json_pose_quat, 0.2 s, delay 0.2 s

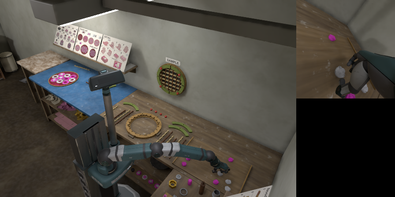R 673 511 33, 0 0 -100, 78 62 0, 30, tips 16 16 107, 16 78 108, 6 43 74. Base. Camera 865 -540 1393, -51 63 -59, 78 63 -1
{"arm": {"position": [0.673, 0.511, 0.033], "rotation": [0.002, -0.434, -0.901, 0.001], "gripper": 0.030, "thumb": [0.016, 0.016, 0.107], "index": [0.016, 0.078, 0.108], "middle": [0.006, 0.043, 0.074]}, "base": [0.000, 0.000, 0.000]}

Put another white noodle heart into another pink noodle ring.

{"arm": {"position": [0.675, 0.518, 0.008], "rotation": [0.001, -0.431, -0.902, 0.001], "index": [0.016, 0.079, 0.108]}}
